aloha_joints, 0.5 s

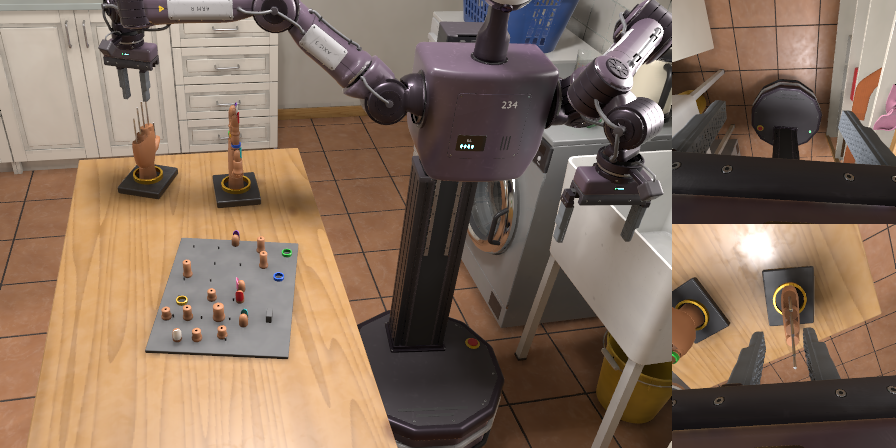R joints 15 132 -97 48 -56 78 45, -64 -784 1145, 0 1 -100, -27 -96 -1, 36. L joints 143 -1 -134 68 -77 64 143, 538 61 1184, 0 0 -100, 0 -100 0, 110. Torso joints 706. Base. Camera 1377 -495 1829, -80 11 -59, 9 99 6
[2.491, -0.009, -2.347, 1.184, -1.345, 1.117, 2.504, 1.00, 0.265, 2.304, -1.693, 0.837, -0.982, 1.361, 0.791, 0.33, 0.706, 0.000, 0.000, 0.000]

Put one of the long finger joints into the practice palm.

[2.492, -0.007, -2.345, 1.187, -1.346, 1.115, 2.505, 1.00, 0.348, 2.389, -1.352, 1.175, -1.089, 1.015, 1.007, 0.26, 0.706, 0.000, 0.000, 0.000]
